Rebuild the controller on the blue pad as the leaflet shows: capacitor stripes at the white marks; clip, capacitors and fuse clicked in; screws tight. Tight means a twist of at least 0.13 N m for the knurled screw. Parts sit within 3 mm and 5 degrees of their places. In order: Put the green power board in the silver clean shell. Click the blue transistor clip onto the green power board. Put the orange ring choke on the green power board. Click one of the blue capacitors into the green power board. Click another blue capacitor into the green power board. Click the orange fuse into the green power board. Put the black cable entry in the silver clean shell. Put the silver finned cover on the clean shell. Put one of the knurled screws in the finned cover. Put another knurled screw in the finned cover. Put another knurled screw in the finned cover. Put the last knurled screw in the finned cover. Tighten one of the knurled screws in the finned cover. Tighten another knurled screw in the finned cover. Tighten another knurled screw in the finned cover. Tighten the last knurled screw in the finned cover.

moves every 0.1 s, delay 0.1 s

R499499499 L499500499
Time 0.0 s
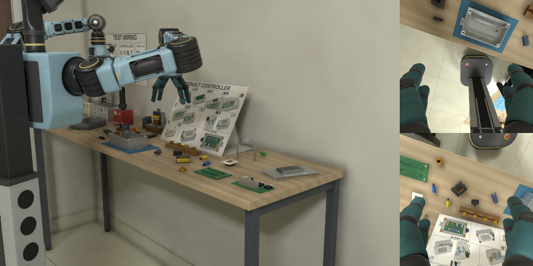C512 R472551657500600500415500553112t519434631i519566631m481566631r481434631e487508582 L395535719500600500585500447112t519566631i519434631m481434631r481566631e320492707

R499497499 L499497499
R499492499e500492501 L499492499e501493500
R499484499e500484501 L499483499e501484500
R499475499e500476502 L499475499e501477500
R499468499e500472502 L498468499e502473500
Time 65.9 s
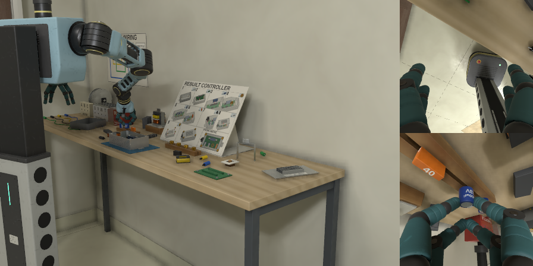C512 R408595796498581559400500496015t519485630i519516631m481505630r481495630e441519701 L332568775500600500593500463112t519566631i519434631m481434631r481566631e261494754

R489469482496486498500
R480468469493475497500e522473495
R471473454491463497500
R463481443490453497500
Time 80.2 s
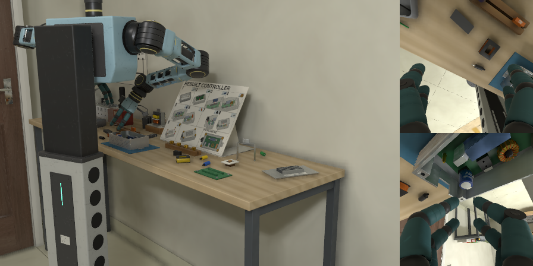C512 R406589732441580491511497401019t519482631i519518631m481519631r481481631e497521692 L378568774500600500593500464112t519566631i519434631m481434631r481566631e307494752

R501499499
Re500497502
hold
hold
hold
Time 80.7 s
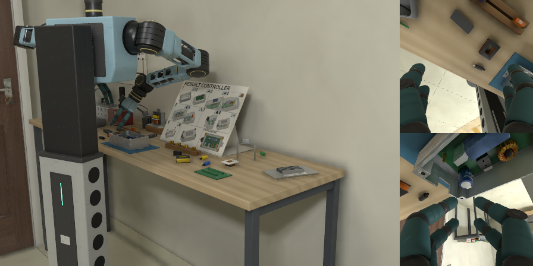C512 R407588732441580490511497401022t519481631i519519631m481519631r481481631e497521693 L378568774500600500593500464112t519566631i519434631m481434631r481566631e307494752

hold
L502501501500495498500t500488500i500512500m500512500r500488500
L505502505500488496500
L510505511498477493500t500489500i500511500m500511500r500489500
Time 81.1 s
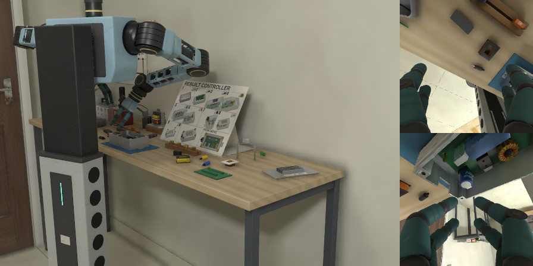C512 R407588732441580490511497401022t519481631i519519631m481519631r481481631e497520693 L378568774501600500594499467105t519560632i519439632m481439632r481561632e307494752

L515508517497466490500t500489499i500510499m500510499r500490499
L518510521495458488500t500489500i500511500m500511500r500489500
L520511524494453486500t500489500i500511500m500511500r500489500
L521512525491450485500t500488500i500512500m500512500r500488500
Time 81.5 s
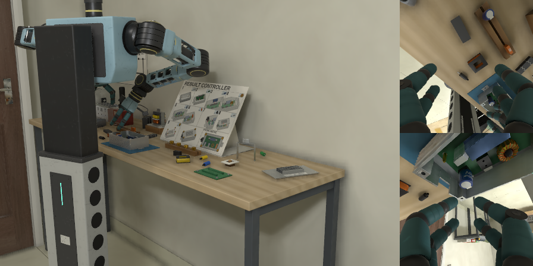C512 R407588732441580490511497401022t519481631i519519631m481519631r481481631e497520693 L384571780512599498599488505077t519546631i519452631m481452631r481548631e309494753

L522512526489449484500t500488500i500511500m500511500r500489500e509502507
L522512526487450485500t500495500i500511500m500511500r500489500e510502509
L522513526485450485500t500496500i500505500m500505500r500495500e512503510
L522513526482451485500t500499500i500501500m500501500r500499500e514504511
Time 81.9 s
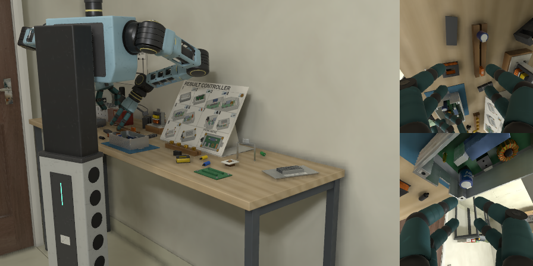C512 R407588732441580490511497401022t519481631i519519631m481519631r481481631e497520693 L390575788528596497581478554055t519535631i519463631m481463631r481537631e311495756

L522513526480452485500t500492499i500509499m500509499r500491499
L520513525479455485500t500499500i500501500m500501500r500499500
L519514523480459487500t500493499i500512498m500512498r500488498
L515515518483468489500t500502500i500498500m500498500r500502500
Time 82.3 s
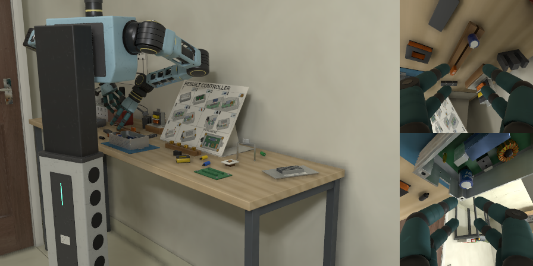C512 R407588732441580490511497401022t519481631i519519631m481519631r481481631e497520693 L398580796545589496537485592045t519530631i519469631m481469631r481531631e316497759

L511516513488477492500t500502500r500502500
L506514507493486495500
L503511502
hold
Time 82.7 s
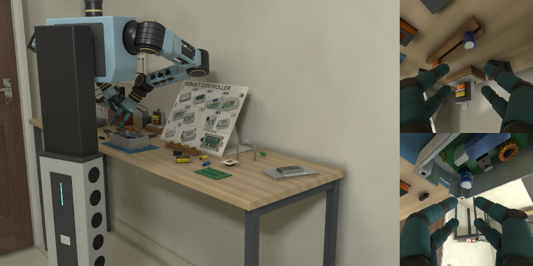C512 R407588732441580490511497401022t519481631i519519631m481519631r481481631e497520693 L402585802555583497507499600047t519532631i519469631m481469631r481531631e320500762

hold
hold
hold
L500502499t500495500i500505500m500505500r500495500
L501505500
